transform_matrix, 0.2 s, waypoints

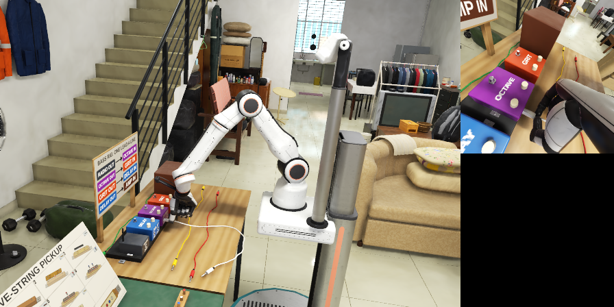R 583 81 35, 20 24 -95, -4 -97 -26, 0, tips 23 55 154, 26 77 156, 10 63 91, -14 60 81, -31 58 73. Base. Camera 131 1516 910, 13 -94 -33, -98 -16 6
matrix: 0.979 -0.039 0.200 0.583 -0.088 -0.966 0.245 0.081 0.184 -0.257 -0.949 0.035; gripper: 0.000; thumb: 0.023 0.055 0.154; index: 0.026 0.077 0.156; middle: 0.010 0.063 0.091; ring: -0.014 0.060 0.081; little: -0.031 0.058 0.073
base: 0.000 0.000 0.000

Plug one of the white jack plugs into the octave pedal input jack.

matrix: 0.979 -0.035 0.200 0.585 -0.085 -0.966 0.246 0.083 0.184 -0.258 -0.948 0.035; gripper: 0.001; thumb: 0.024 0.049 0.155; index: 0.025 0.084 0.156; middle: 0.009 0.062 0.101; ring: -0.014 0.058 0.089; little: -0.030 0.056 0.082
